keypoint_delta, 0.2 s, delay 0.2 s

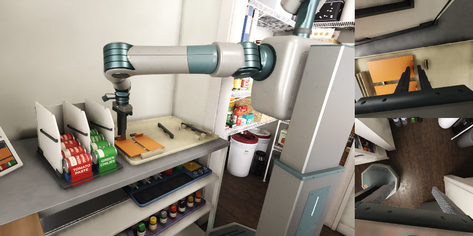R 835 325 1229, 0 100 0, 92 0 39, 128. L -255 414 980, 0 100 0, -67 0 74, 25. Base. Camera 467, 3 29 96, 100 -10 0

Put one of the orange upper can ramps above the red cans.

R500500500 L500524500 B500500500
